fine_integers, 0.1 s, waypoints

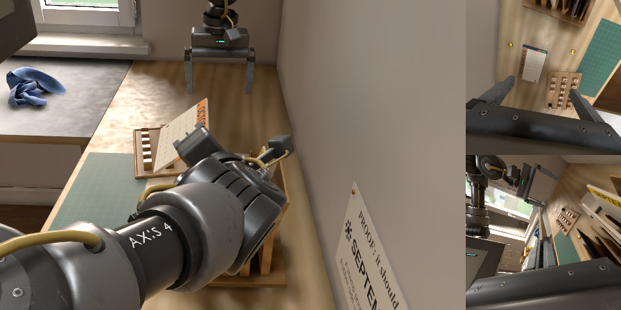R 440 -35 271, -30 93 -20, 60 2 -80, 4. L 460 239 243, 0 0 -100, -100 -7 0, 110. Base. Camera 484 -581 602, 1 84 -54, 100 1 4
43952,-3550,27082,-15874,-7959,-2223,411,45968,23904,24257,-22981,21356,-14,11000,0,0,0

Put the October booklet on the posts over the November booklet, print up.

45400,-687,27881,-15826,-5659,488,11,43296,19493,31248,-22567,21860,-39,11000,18,0,6
